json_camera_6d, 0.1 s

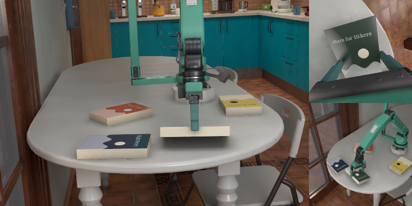R 115 62 1271, 3 100 4, -9 4 -100, 108. Camera 420, -4 -97 -24
{"arm": {"position": [0.115, 0.062, 1.271], "rotation": [0.996, -0.025, -0.091, -0.090, 0.037, -0.995], "gripper": 0.108}}

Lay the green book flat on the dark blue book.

{"arm": {"position": [0.117, 0.059, 1.289], "rotation": [0.996, -0.026, -0.090, -0.094, -0.194, -0.977], "gripper": 0.102}}
